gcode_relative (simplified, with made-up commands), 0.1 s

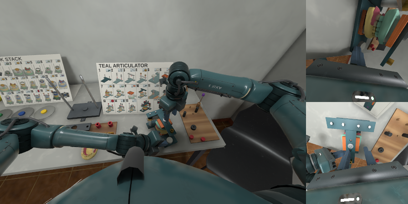R 395 -129 137, 0 1 -100, 55 -83 0, 40. L 320 -94 29, 20 -72 -67, 18 -64 75, 0. Base. Head -8 46. Camera 109 -10 534, 69 -10 -72, -14 -99 0

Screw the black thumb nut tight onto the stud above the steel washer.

T1 G91 G1 X-0.7 Y-21.0 Z-10.5 A0.0 B0.0 C-0.9 S40.2
